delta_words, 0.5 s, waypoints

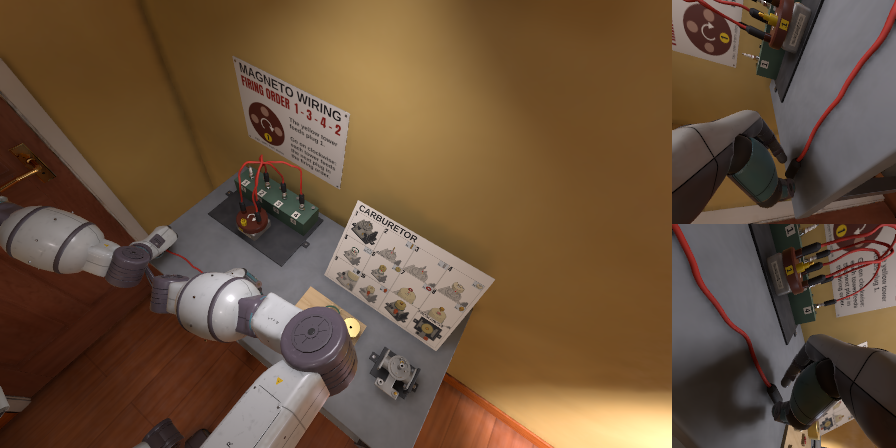R -185 918 324, 59 76 -27, 46 -4 89, 15, tips 21 33 154, 23 82 155, 8 55 93. L -533 919 511, -55 76 34, -48 4 -88, 15, tips 21 -33 153, 23 -83 155, 9 -54 93. Base. Camera 953, 6 83 56, 100 -8 0

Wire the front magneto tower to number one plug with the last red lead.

R down 21 near 1 tipaway 0 close 2t500502500i500498500m500500500 L right 1 down 20 near 1 tipaway 0 close 1t500499500i500501500m500500500 B500500500
